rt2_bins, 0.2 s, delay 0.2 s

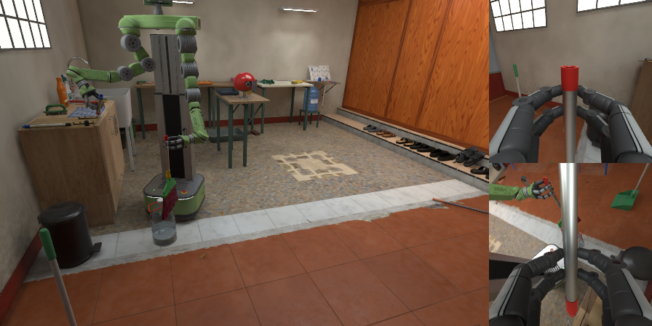R 370 -325 973, 16 61 -78, 78 -56 -27, 15, tips 18 -15 146, 18 16 146, -18 16 146, -18 -15 146. L 497 160 786, 71 -71 0, -71 -71 0, 13, tips 18 13 146, 18 -16 145, -18 -15 146, -18 14 146. Base. Camera 2040 807 1347, -92 -9 -39, -11 99 2

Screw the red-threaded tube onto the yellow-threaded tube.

0 139 169 129 145 117 141 254 128 128 128 128 128 128 128 128 128 128 128 128 128 128 128 128 128 128 254 128 128 128 128 128 128 128 128 128 128 128 128 128 128 128
